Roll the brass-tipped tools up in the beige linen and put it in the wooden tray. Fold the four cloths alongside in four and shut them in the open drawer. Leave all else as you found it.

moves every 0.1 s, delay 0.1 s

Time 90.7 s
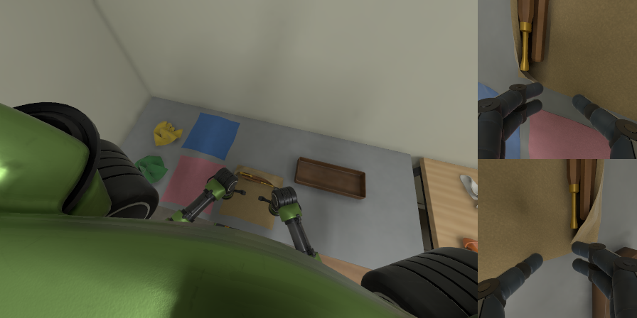C565 R546716297515587548527450582034t500474645i512525647m488525647e564646203 L492716315516586548473550418035t500526645i512475647m488475647e429645242 E518566

L499500496498500501500
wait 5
R500500500
hold
hold
R500497500 L500497500
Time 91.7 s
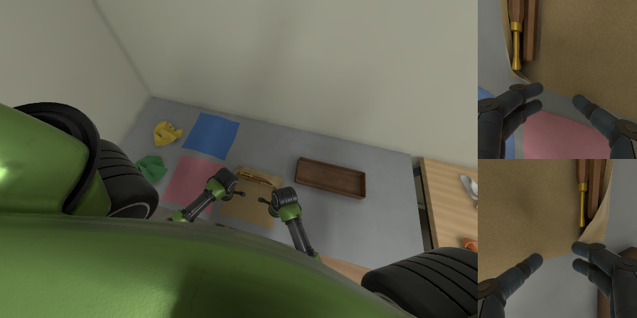C565 R546716295515588545527453584034t500474645i512525647m488525647e564646202 L491716313514588545473547416035t500526645i512475647m488475647e429645242 E518566

R500491500e500493500 L500490500e500493500
R500482500e500484500 L499482500e500484500
R500475500e500476500 L499474500e500476500
R500473499e500473500 L500473499e500473500
R500476499e500474501 L500476499e500474501
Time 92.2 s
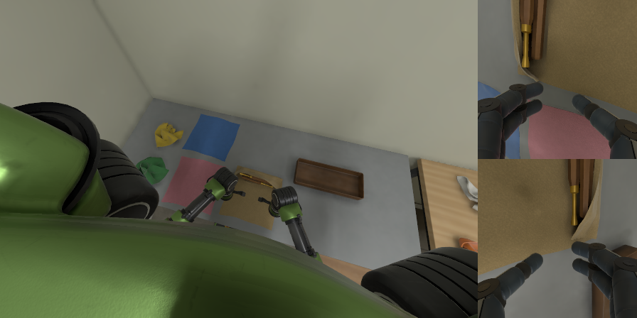C565 R546715295515588545527453584034t500474645i512525647m488525647e564647202 L491715313514588545472547416035t500526645i512475647m488475647e429646241 E518566

R500484499e500482500 L500484499e500482501
L500492500
hold
hold
R499500497499500500500t500501500i500499500m500499500 L499500497499500500500t500499500i500501500m500501500
R497502493498500501500t500503500i500498500m500498500 L498502493498500501500t500497499i500502499m500503499
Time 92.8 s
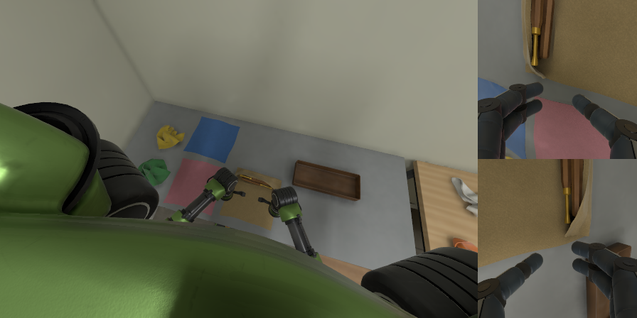C565 R546716295515588545527453584034t500474645i512525647m488525647e564646202 L491716313514588545472547416035t500526645i512475647m488475647e429645241 E518566

R495505486495500502500t500500501i500499500m500499500 L496505486495500502500t500499500i500501500m500501500
R493508480492500502500t500500501 L494508480492500503500
R491512474489500503500t500499500 L492512474489499503500
R490515470488500504500 L490515470487500504500
R490518469486500505500 L490518469486500504500
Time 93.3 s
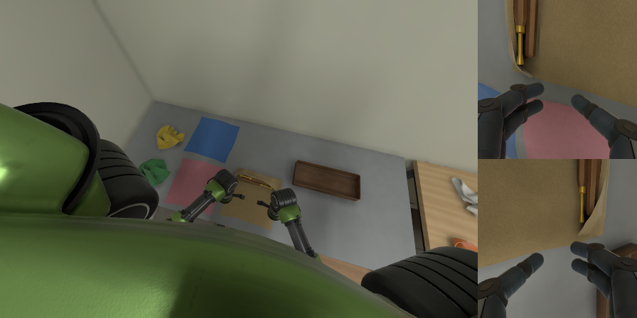C565 R543719288512593536528462588032t500475646i512524646m488524647e565646202 L489719305511593536472538412032t500525645i512476647m488476647e428645241 E518566

R490520470484501505500 L490520469484500505500
R491521472483501506500 L491522471483500505500
R492522474483500506500 L492523474482500505500
R493522478484500506500 L493522477483500505500
R494521481485500505500 L494520481485500505500
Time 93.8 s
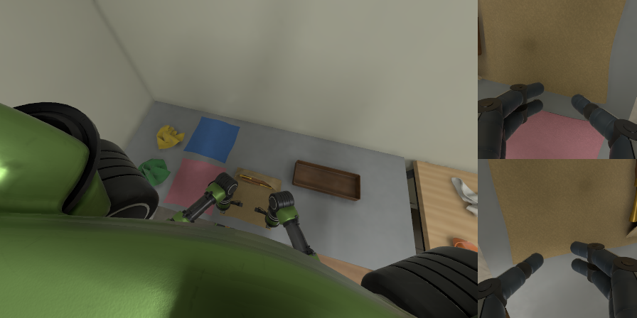C565 R539727276506598517531483594032t500475646i512524646m488524647e564646204 L485727294505599516470517406033t500525645i512476647m488476647e430645243 E518566

R496516487488500504500 L495516486489500504500
R498511491492500502500 L497511491492500503500
R498506495 L498506494
R499503497498500501500
hold
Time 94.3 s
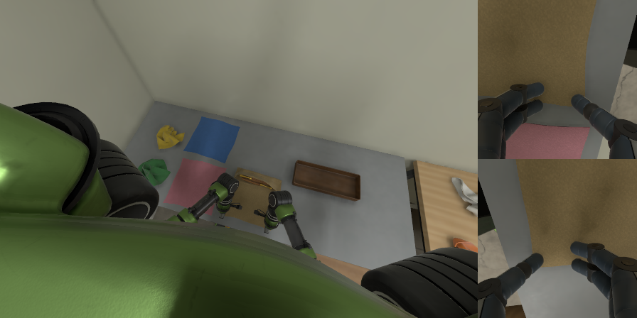C565 R538733270501600501531499595032t500475646i512524646m488524647e562648208 L483734288500600500469500405033t500525645i512476647m488476647e434647246 E518566

hold
hold
R500501499t500504500i500497500m500497500 L499501498t500496500i500504500m500504500
R500503497t500503499i500498499m500498499 L499504497t500497499i500502499m500503499
R499506495t500503500i500497500m500497500 L498507494t500497500i500503500m500503500
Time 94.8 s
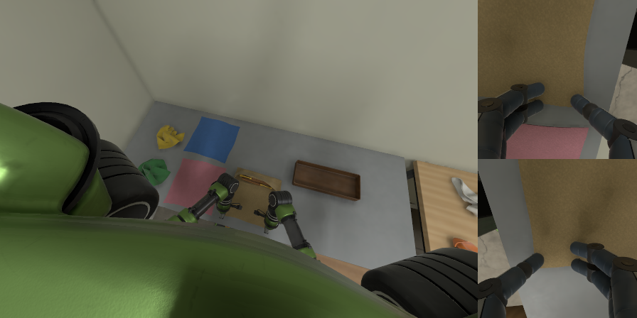C565 R537734270500600500531500595028t500477645i512522646m488522646e562648208 L483734287500600500469500405028t500523645i512478646m488478647e433647246 E518566

R499508493t500503500i500498500m500498500 L497508492t500498500i500502500m500502500
R499508493500500499500t500501500 L497508492t500495499i500504499m500504499
R500507494t500503499i500498500m500498500 L498506494501500499500t500499500i500501500m500501500
R500504496t500499500i500500501m500500501 L499504496t500501500
Rm500500501 Lt500502501
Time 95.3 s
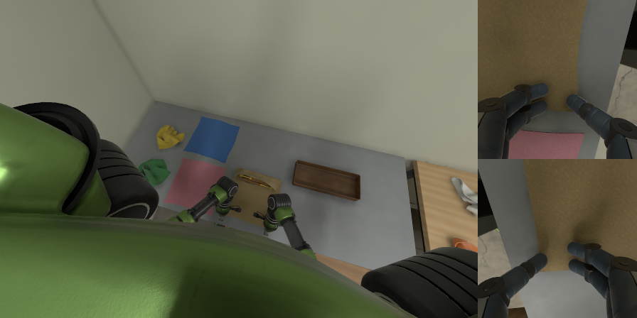C565 R537737268501600500531500595023t500480645i512520646m488520647e563648208 L482737285500600500469500405023t500520645i512480646m488481646e432647245 E518566

hold
Lm500499500
Ri500500499m500500499
hold
L500500500
R500501500 L500501500
R500502500 L500502500
R500503500 L500502500
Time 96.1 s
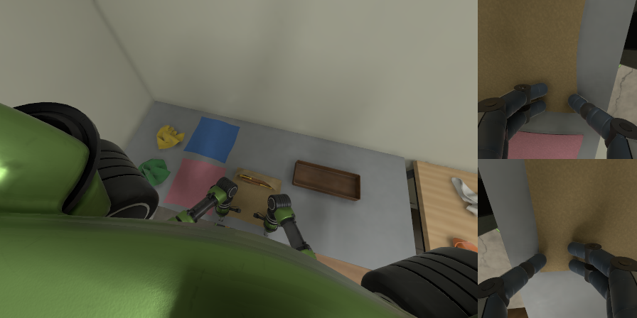C565 R537737268501600500531500595025t500478645i512521646m488520646e563648208 L482738284500600501469501405025t500521646i512480646m488480647e432646245 E518566

L500502500
hold
hold
Rt500504500i500497500m500497500 Lt500496500i500503500m500504500
R500501500i500496500m500496500 L500501500t500495500i500504500m500505500
R500501501t500504500m500496500 L501501501t500495500i500504500
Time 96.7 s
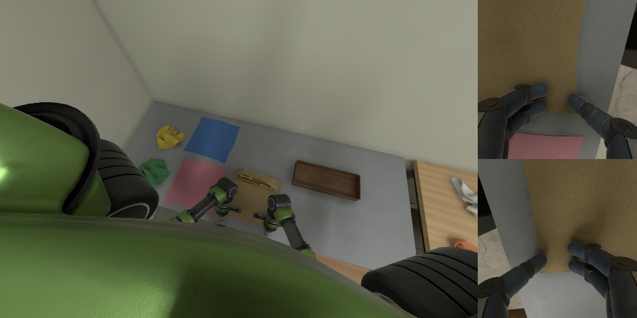C565 R537738268501600500531500595022t500480645i512519646m488519646e563648208 L482738284500600500469501405022t500520645i512481646m488481647e432647245 E518566

R500502502t500504500i500496500m500496500 L501502502t500495500i500504500m500505500
Rt500504500i500496500m500496500 Lt500495500i500504500m500505500
R501501502t500504500i500496500m500496500 L501501502t500496500i500504500m500505500
R501501502t500504500i500496500m500496500 L501501502t500496500i500504500m500505500
R501502502i500496500m500496500 L501501503t500496500i500504500m500505500
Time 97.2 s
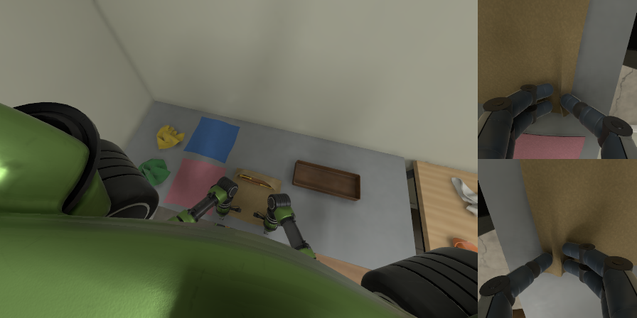C565 R537738268501600500531500595010t500486645i512514646m488513646e562648209 L482738285500600501469501405008t500512645i512487646m488488646e433647246 E518566

R501502502t500503500i500496500m500496500 L501502503t500496500i500504500m500505500
R501501502t500503501i500496501m500496501 Lt500496500i500504500m500505500
R501501502t500503501i500496501m500496501 L501502502t500496500i500504500m500505500
R501502502t500503500i500496500m500495500 L501501502t500496500i500504500m500505500
R501502502t500505500i500494500m500494500 L500502502t500496500i500505500m500505500
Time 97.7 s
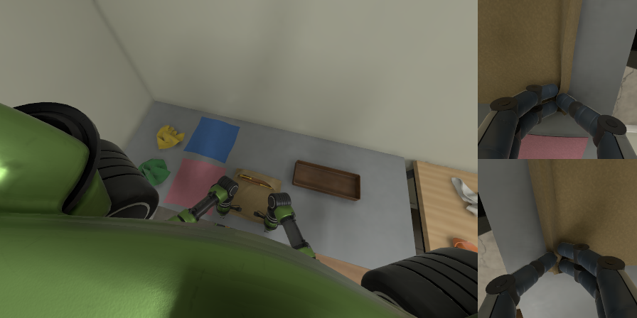C565 R538738269501600500531500595000t500491645i512508647m488508647e562648209 L483738286500600501469501405000t500507645i512492646m488494647e433647246 E518566

R501502502i500494500m500494500 L500502502t500501500i500505500m500506500
R500502502t500504500m500494500 L500502503i500505500
Rt500502499i500498499m500497499 Lt500498499i500501499m500502499
R500502501t500507497i500495497m500495497 L500502501t500493498i500503498m500503498
Rt500510495i500492496m500492496 Lt500489496i500505497m500505497
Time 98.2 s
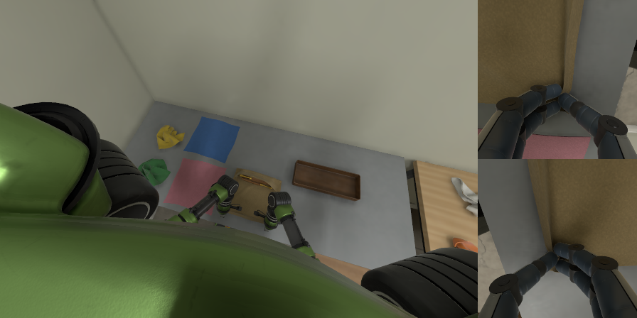C565 R538738270501600500531500595000t500492646i512505647m488504648e562648210 L483738287500600501469501405000t500509646i512496647m488497647e434647247 E518566

Rt500511495 Lt500489495i500506497m500507496
Rt500510496 Lt500490496
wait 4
Lm500508497
R501501500
R501500500 L500500500
R501498501502500500500 L500498501501500500500
R501493502504499499500 L500494502503500499500
R501488503506499498500 L501488503505500499500
R501483504507500498500 L501483504507500498500
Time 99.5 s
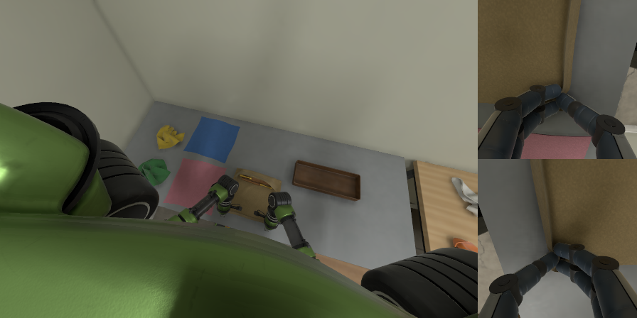C565 R538737270501600502531498595000t500493646i512504647m488504647e562648209 L483737287501600502469502405000t500507646i512496646m488496647e434647246 E518566

R502480505509500498500 L502480506509500497500
R502478507510500498500 L502478507510500497500
R503478508510500497500 L503478508510500497500
R503478509509500497500 L503478509509500497500
R503478509509500497500 L503478510509500497500
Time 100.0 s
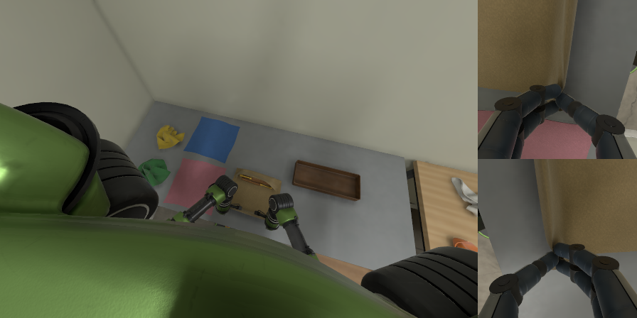C565 R539729274504599514530485594000t500493646i512504647m488505647e564646203 L484729290504599514470514406000t500507646i512496646m488496647e428645243 E518566

R503479510509500497500 L503479510509500497500
R503479511509500497500 L503479510510500497500
R504480511509500497500 L504480511509500497500
R504480512509500497500 L504480512508500498500
R504481513508500497500 L504481514508500498500
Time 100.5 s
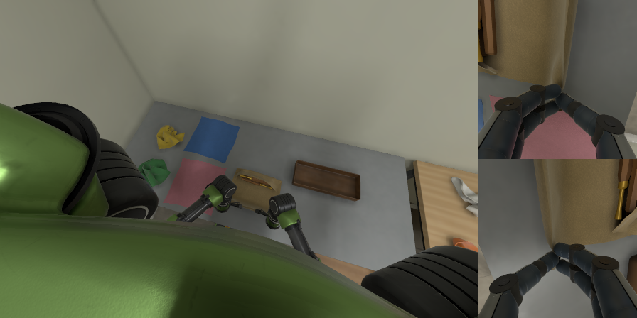C565 R540720278508596527529472591000t500493646i512505647m488505647e567645199 L486720295509596526471528409000t500507646i512496646m488496647e424643240 E518566

R505481514507500497500 L504481515508500498500
R505482515507500498500 L505482515507500498500
R505483516507500498500 L505483516507500498500
R505484515507500498500 L505484515507500498500
R505486514506500498500 L504486514506500498500
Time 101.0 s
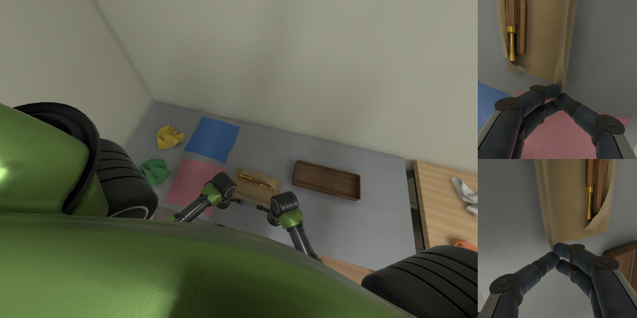C565 R543712285512592538528461587000t500493646i512505647m488505647e567644198 L488712302512592537472539412000t500507646i512496646m488496647e423643239 E518566

R504489511505500498500 L503489511505500498500
R502493508504500498500 L503492508504500499500
R501496505 L502496505
hold
hold
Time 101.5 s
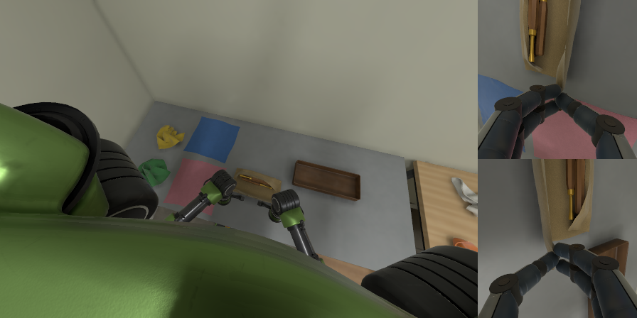C565 R544708289514589543527455585000t500493646i512505647m488505647e567644198 L489708306513589543472545415000t500507646i512496646m488496647e424643239 E518566

hold
hold
R501498501 L500498501
R502497504 L501497504
R503494508 L502494508501500499500
R504492512501500500500 L504492512
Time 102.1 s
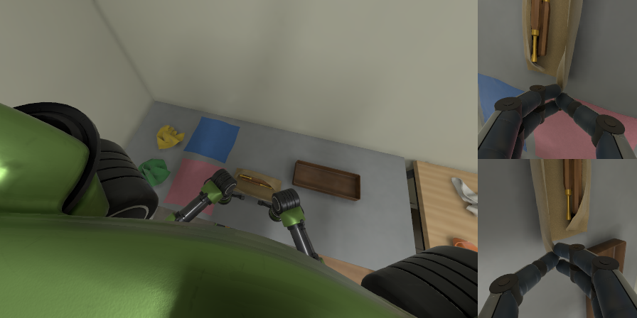C565 R544707290514589543527454585000t500493646i512505647m488505647e567644199 L490707307514589543472545415000t500507646i512496646m488496647e424643239 E518566

R505490516 L505490516
R506489520 L506489519501500500500
R507489522501500500500 L507489522502500500500
R508490522502500499500 L507490523
R508491523 L507491523502500499500
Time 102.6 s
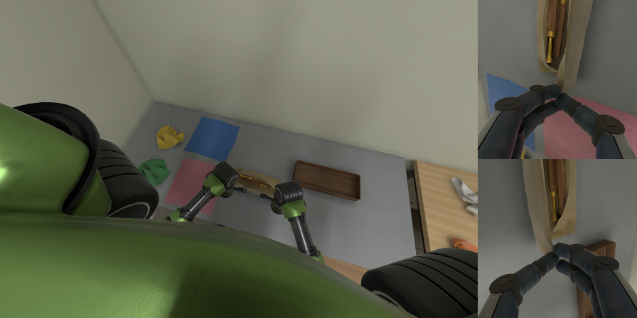C565 R547703298514588545527453584000t500493646i512505647m488505647e562647204 L492703315514588545473547416000t500507646i512496646m488496647e430645242 E518566

R508492523502500499500 L507492523
R507493524 L508493524502500499500
R507495524502501500500 L508495524
R508497524 L508497524
R508498524 L507498524501500500500
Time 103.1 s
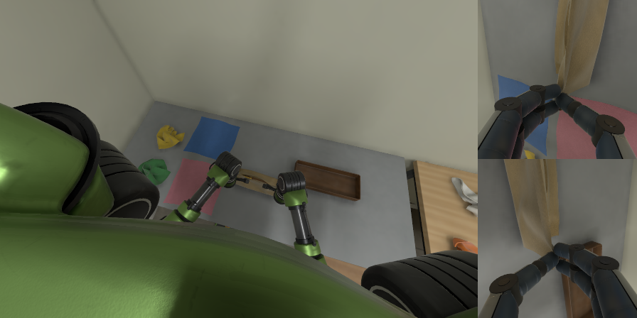C565 R550700308515587547527451583000t500493646i512505647m488505647e560648210 L495700324515587546473549417000t500507646i512496646m488496647e436648246 E518566

R508500524499500500500 L508500524500500500500
R508501524498500500500 L508501524498500501500
R508503524497500501500 L508503524497500501500
R508505524496500501500 L507505524496500501500
R507507524496500501500 L507507524496500501500
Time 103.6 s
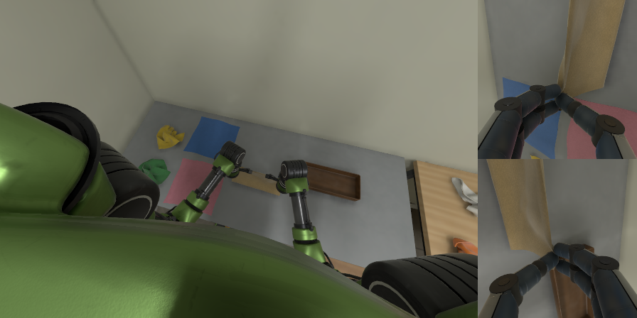C565 R553701318514588545528453584000t500493646i512505647m488505647e557650221 L499701335515588544473547416000t500507646i512496646m488496647e444650254 E518566

R507508523496500501500 L507508523496500501500
R507509522496500501500 L507509522497500501500
R507509521496500501500 L507509522497500501500
R507510521497500501500 L507510522497500502500
R507511521496500501500 L507511521496500502500
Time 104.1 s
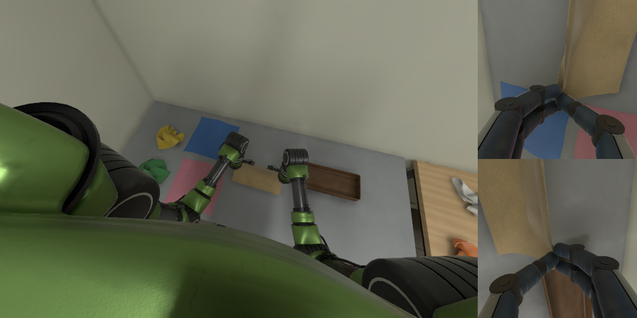C565 R556705327513591539528459587000t500493646i512505647m488505647e556651233 L502705344513591540472542414000t500507646i512496646m488496647e451651264 E518566

R507513521496500502500 L507513521495500502500
R507514520495500502500 L506514520494500501500
R506516519494500502500 L506516519494500502500
R505517517494500502500 L505517517494500502500
R505518515494500502500 L505518515494500502500
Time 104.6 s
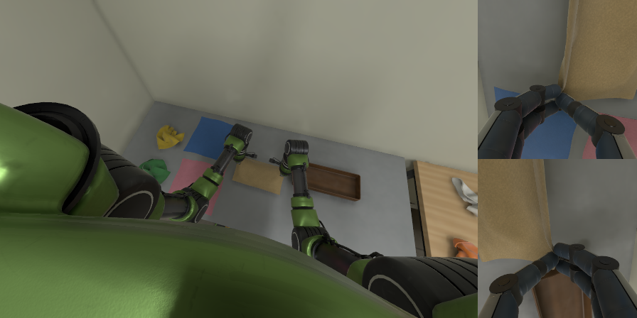C565 R559712337510594532529467590000t500493646i512505647m488505647e557649248 L505712353510594531471533410000t500507646i512496646m488496647e460649278 E518566

R505519514494500502500 L504519514494500502500
R504521513494500502500 L504520513494500502500
R504522512494500502500 L504522511494500502500
R503523510493500502500 L503523509494500502500
R503523508493500502500 L503523508493500502500
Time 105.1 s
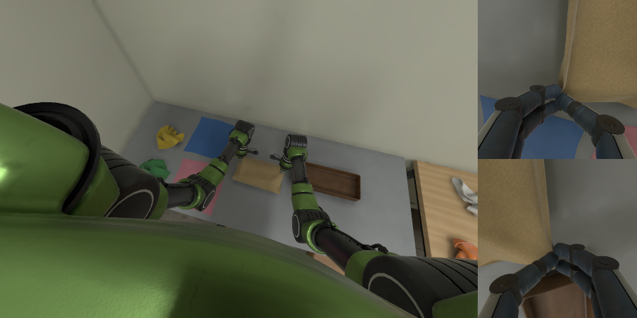C565 R561720342507597524530475592000t500493646i512505647m488504647e558646258 L506720358508597524470525408000t500507646i512496646m488496647e464647287 E518566

R502524506492500503500 L502524507492500502500
R502524504491500503500 L502524505491500503500
R501522503491500503500 L501523503491500503500
R501519502492500503500 L501519502492500503500
R500514501494500502500 L500514501494500502500
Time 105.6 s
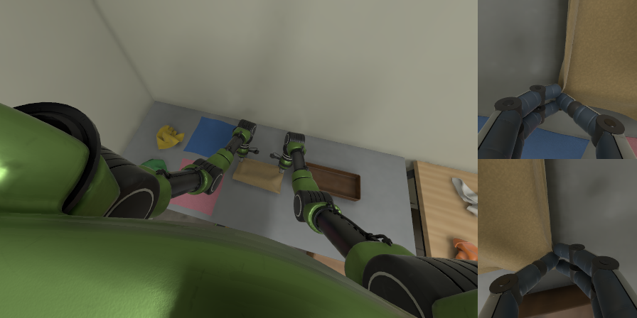C565 R562731344503599512531488594000t500493646i512505647m488504647e559640273 L507731361504599512469512406000t500506646i512496646m488496647e471642299 E518566

R500509499496500501500 L499509500496500501500
R500504498
L499501498
hold
hold
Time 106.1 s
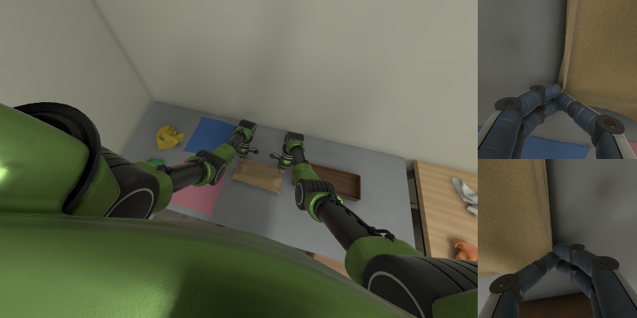C565 R562734344502600507531493595000t500493646i512505647m488504647e560635281 L507734361503600507469507405000t500506645i512496646m488496647e474637306 E518566

hold
hold
R500502499 L500502499
R499504499 L500504499
R499506499501500500500 L500505498501500500500
R499506499 L500505498
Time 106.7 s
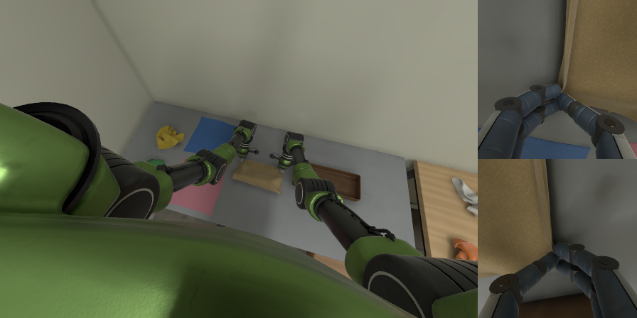C565 R562735344502600507531493595000t500493646i512505647m488504647e560635282 L507735361503600507469507405000t500506645i512496646m488496647e475637307 E518566

L500504498
L500502499501500500500
R500500498
hold
hold
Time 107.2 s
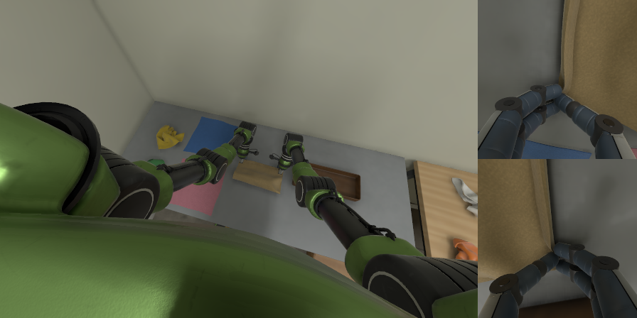C565 R562737344502600508531492595000t500493646i512505647m488504647e560634283 L507737361503600508469508405000t500505645i512497646m488498647e475637307 E518566

hold
hold
R500498498 L499498498
hold
hold
hold
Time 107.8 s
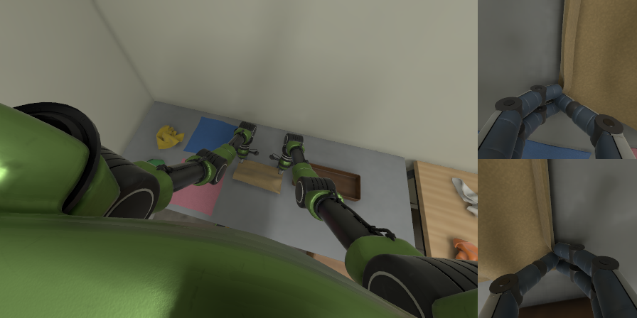C565 R562737344502600508531492595000t500493646i512505647m488504647e560634282 L507737361503600508469509405000t500505645i512497646m488498647e475637306 E518566

Lm500506497
Rt500501498i500500498m500500498 Lt500502499i500497500m500498499
Rt500487500i500515500m500515500 Lt500516500i500483501m500483500
Rt500477500i500525500m500524500 Lt500523501i500476501m500480500
Rt500477500i500524500m500524500 Lt500523501i500477501m500475501
Rt500486500i500515500
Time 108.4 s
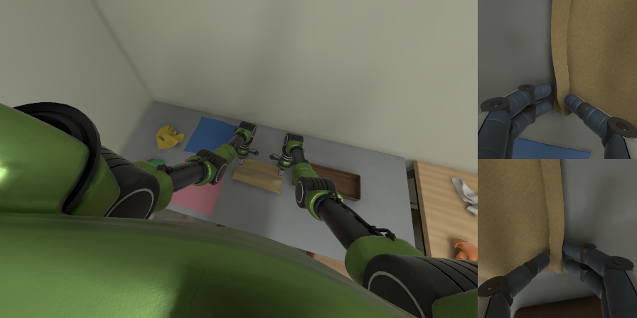C565 R562737344502600508531492595025t500478646i512520647m488520647e560634282 L507736361503600508469509405023t500521645i512480647m488483646e475637306 E518566

R499499498 Lt500507500m500490500
hold
hold
hold
hold
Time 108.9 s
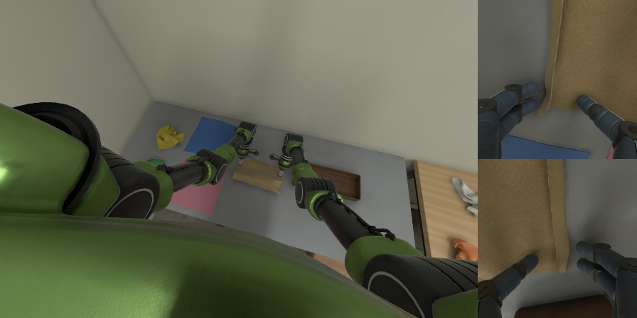C565 R562737344502600508531492595045t500469645i512530647m488531647e560635282 L507736361503600508469509405045t500531646i512470647m488469647e475637306 E518566

hold
hold
hold
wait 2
R500499500501500499500 L500499500
R501499501502500499500 L501500501501500499500
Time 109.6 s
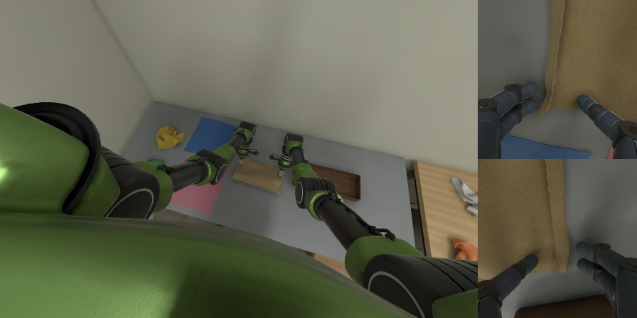C565 R562737344502600508531492595045t500469645i512530647m488531647e560635282 L507736361503600508469509405045t500531646i512470647m488469647e475637306 E518566

R501500503503500498500 L501500504503500499500
R502500505505500498500 L502500506504500499500
R502500507505499498500 L502499508505500498500
R503499509506499498500 L503499510505500498500
R503499510506500498500 L503499510505500498500
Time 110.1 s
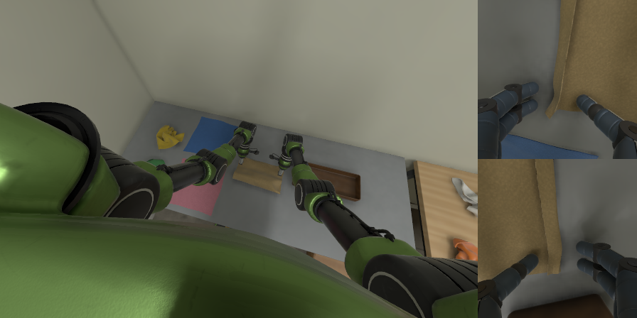C565 R562737346505599513530486594045t500469645i512530647m488531647e560636281 L508737363504599512469513406045t500531646i512470647m488469647e475637306 E518566

R504499511505500498500 L504499511505500498500
R504499511505500499500 L504498511505500498500
R504499511505500499500 L504498511505500498500
R504499511506500498500 L504498511506500499500
R504498511506500498500 L504497511506500498500
